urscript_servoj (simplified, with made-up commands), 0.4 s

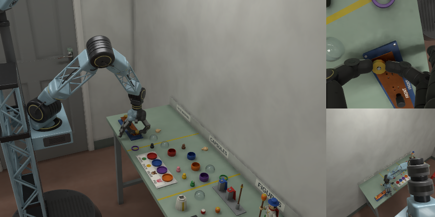R joints 45 42 51 126 126 -40 69, 570 -30 35, -2 1 -100, -91 42 2, 20, tips 0 -26 157, 30 99 174, 0 17 159, -30 103 173. Torso joints 462. Base. Camera 14 -1658 1138, 36 80 -47, 92 -40 2
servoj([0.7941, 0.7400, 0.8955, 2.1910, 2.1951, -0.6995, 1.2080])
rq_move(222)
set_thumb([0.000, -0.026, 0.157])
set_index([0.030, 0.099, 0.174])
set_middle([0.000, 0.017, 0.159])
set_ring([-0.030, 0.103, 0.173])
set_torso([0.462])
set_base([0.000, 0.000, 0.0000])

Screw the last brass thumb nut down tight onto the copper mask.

servoj([0.7901, 0.7369, 0.8906, 2.1923, 2.2001, -0.6945, 1.2301])
rq_move(247)
set_thumb([0.000, -0.009, 0.149])
set_index([0.030, 0.094, 0.176])
set_middle([0.000, -0.007, 0.144])
set_ring([-0.030, 0.096, 0.176])
set_base([0.000, 0.000, 0.0005])
